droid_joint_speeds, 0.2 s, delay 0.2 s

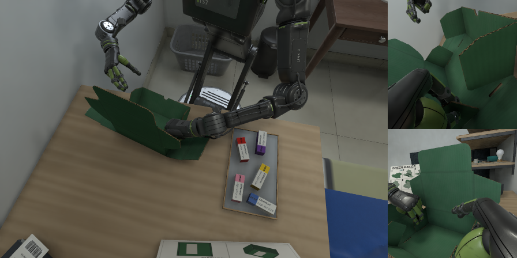R joints -11 39 6 115 95 -47 -10, 402 -195 141, 9 78 -62, 91 19 37, 96, tips 15 -13 123, 24 105 124, 6 106 125, -10 40 66, -21 39 60. L joints 39 29 -49 88 77 -52 -67, 512 47 48, 36 -17 -92, 4 98 -17, 0, tips 13 -37 123, 24 -48 125, 6 -49 124, -10 -43 56, -22 -41 51. Torso joints 434. Base. Camera 778 271 798, -41 -20 -89, -48 88 2

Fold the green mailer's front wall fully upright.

[0.16, -0.55, 0.00, -0.85, 0.74, -0.59, -1.17, 0.00, 0.000, 0.000, 0.000, 0.000, 0.000, 0.000, 0.000, 0.000, 0.000, 0.000, 0.000, 0.000, 0.000, 0.000, 0.000, 0.00, 0.00, 0.00, 0.00, 0.00, 0.00, 0.00, 1.00, 0.000, 0.000, 0.000, 0.000, 0.000, 0.000, 0.000, 0.000, 0.000, 0.000, 0.000, 0.000, 0.000, 0.000, 0.000, 0.000, 0.000, 0.000, 0.00]
